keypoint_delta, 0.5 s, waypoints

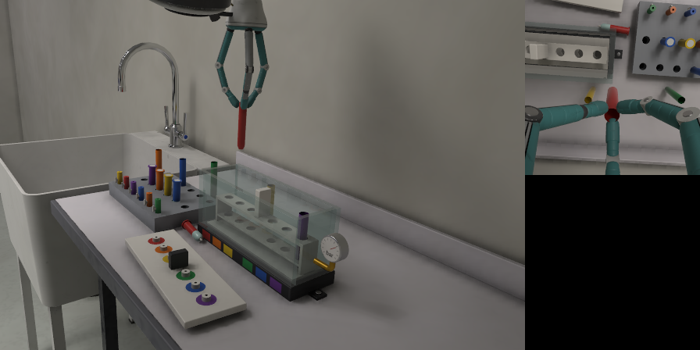R -34 136 916, 0 100 1, -21 -1 98, 12, tips 0 -12 199, 11 6 199, -11 7 199. Base. Camera 411, 2 30 95, 100 -5 0

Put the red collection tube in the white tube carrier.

R484498447503501513493501483t500506498i493496497m508495497 B500500500
